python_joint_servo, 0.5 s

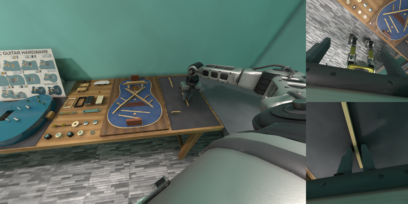R joints 45 72 -59 83 -101 76 33, 411 -478 18, 0 1 -100, -41 -91 0, 20. L joints 148 15 -132 58 146 -106 30, 458 159 497, 0 0 -100, 0 -100 0, 110. Torso joints 419. Base. Head -31 46. Camera 109 -41 491, 59 -35 -72, -51 -86 0
right.servo_j([0.785, 1.257, -1.038, 1.441, -1.761, 1.322, 0.572])
right.gripper.move(0.020)
left.servo_j([2.585, 0.258, -2.305, 1.014, 2.549, -1.844, 0.516])
left.gripper.move(0.110)
torso.move(0.419)
base.move(0.000, 0.000, 0.000)
head.move(-0.539, 0.810)

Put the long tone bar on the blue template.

right.servo_j([0.786, 1.260, -1.036, 1.450, -1.761, 1.326, 0.578])
right.gripper.move(0.000)
head.move(-0.537, 0.808)
